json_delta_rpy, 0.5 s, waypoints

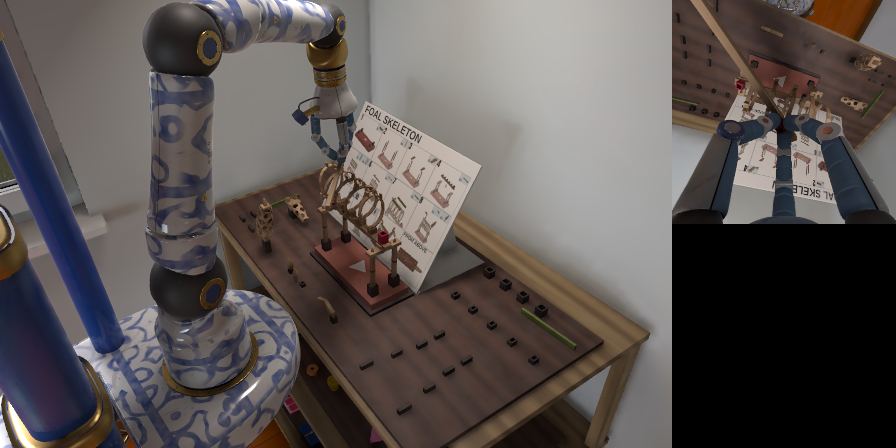R 453 131 338, 4 -1 -100, 32 95 0, 6, tips 0 -13 146, 7 4 146, -11 6 147. Base. Camera -122 -633 833, 48 66 -57, 78 -62 -6

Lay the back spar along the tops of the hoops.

{"arm": {"position": {"x": 33.4, "y": 60.0, "z": -0.4}, "rotation": {"roll": -0.8, "pitch": 0.2, "yaw": 26.5}, "grip": 0.00, "thumb": {"thumb_x": 0.0, "thumb_y": 5.1, "thumb_z": -2.2}, "index": {"index_x": -1.6, "index_y": -0.6, "index_z": -0.9}, "middle": {"middle_x": 5.2, "middle_y": -6.1, "middle_z": -3.1}}, "base": {"forward": 0.0, "left": 0.1, "turn_left": 0.0}}
